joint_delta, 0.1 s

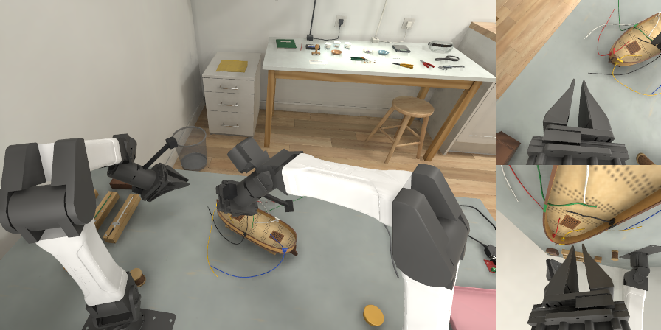R joints 54 22 89 35 73 -51, 330 99 97, 7 60 -80, -93 -25 -28, 14. L joints -18 6 118 45 50 100, 412 267 105, 33 -56 -76, -90 -44 -7, 14. Camera -78 11 651, 73 10 -68, 14 -99 0

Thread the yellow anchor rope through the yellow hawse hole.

R500495488515500500500
